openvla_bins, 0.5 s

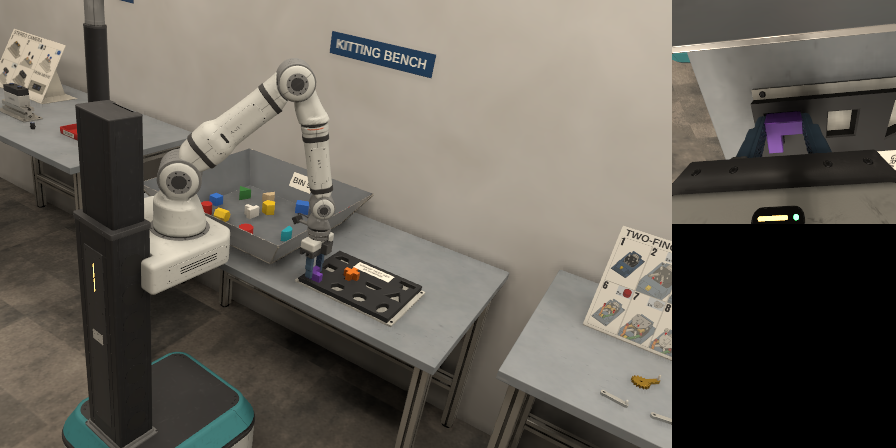R -68 144 1749, -13 89 44, 54 -31 78, 43. Base. Camera 945, 13 -89 -44

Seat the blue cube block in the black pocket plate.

129 121 125 128 128 128 134 128 128 128
